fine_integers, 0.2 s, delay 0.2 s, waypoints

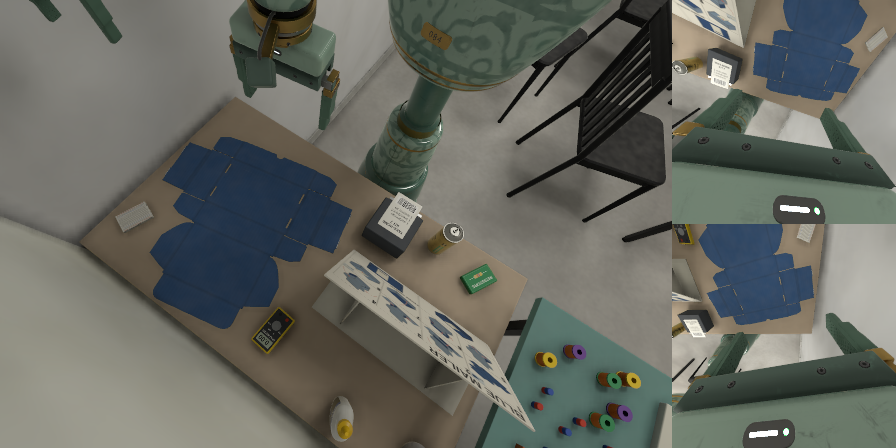R 555 -415 541, -2 5 -100, 30 -95 -5, 110. L 449 -73 542, 2 -5 -100, 29 -96 6, 110. Base. Camera 662 172 897, -31 -18 -93, -65 76 7
55453,-41548,54106,-30560,-4654,162,11000,44854,-7280,54155,30545,4501,168,11000,0,0,0

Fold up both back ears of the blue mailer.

55469,-41546,49238,-30544,-4740,220,11000,44826,-7252,49373,30558,4444,132,11000,-3,1,0
